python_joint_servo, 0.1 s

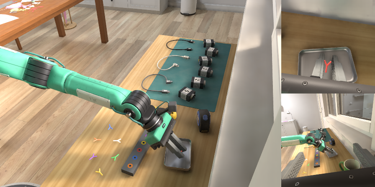R joints -26 43 57 117 -60 61 -51, 428 -523 274, 81 58 -7, 58 -81 5, 110. L joints 64 -20 -65 36 -136 43 5, 749 -297 20, 48 -52 -70, -74 -67 0, 17. Torso joints 591. Camera 460 -724 647, 28 74 -61, 92 -39 -5
right.servo_j([-0.448, 0.758, 1.003, 2.045, -1.051, 1.073, -0.886])
right.gripper.move(0.110)
left.servo_j([1.109, -0.358, -1.127, 0.625, -2.372, 0.748, 0.087])
left.gripper.move(0.017)
torso.move(0.591)

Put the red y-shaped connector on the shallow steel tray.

left.servo_j([1.108, -0.358, -1.128, 0.624, -2.371, 0.749, 0.086])
left.gripper.move(0.031)
